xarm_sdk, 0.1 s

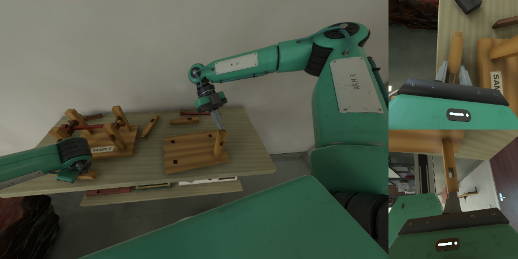R 417 -215 194, -79 -14 -59, 19 -98 -2, 0. L 479 375 33, 19 54 -82, 94 -34 0, 28. Base. Camera 124 -20 545, 64 -20 -74, -30 -96 0
right.set_servo_cartesian([417.0, -214.6, 194.1, -178.4, 53.8, 12.3])
right.set_gripper_position(0)
left.set_servo_cartesian([479.2, 375.0, 33.1, 180.0, -34.7, 70.4])
left.set_gripper_position(217)
base.move(0.0, 0.0, 0.0)

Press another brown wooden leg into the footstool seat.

right.set_servo_cartesian([449.2, -224.7, 169.0, -179.6, 45.1, 22.2])
right.set_gripper_position(3)
left.set_servo_cartesian([477.4, 353.3, 67.5, 180.2, -29.4, 65.8])
left.set_gripper_position(1)
base.move(-0.3, 0.1, 0.0)
